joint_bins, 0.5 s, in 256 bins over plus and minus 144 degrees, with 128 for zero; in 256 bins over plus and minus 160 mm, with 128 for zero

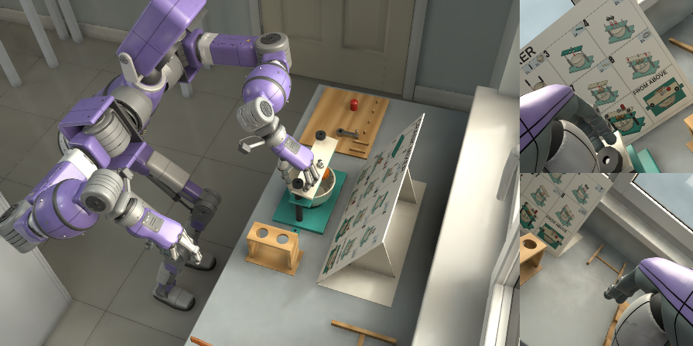R joints 145 99 -76 115 94 -86 12, 404 -429 252, 0 0 -100, 100 9 0, 96, tips 15 -12 123, 24 102 126, 6 107 126, -10 40 65. L joints 132 7 -84 88 60 -91 80, 570 -94 173, 0 0 -100, -100 0 0, 34, tips 14 -23 124, 24 -72 126, 6 -72 126, -11 -42 60. Torso joints 302. Base. Camera 930 -969 1287, -31 59 -75, 92 38 -8

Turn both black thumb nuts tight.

126 122 127 129 130 132 127 184 128 144 129 127 115 129 128 114 129 128 128 128 130 134 130 132 131 126 127 105 129 130 128 128 126 128 128 127 128 128 129 131 128 128 128 128
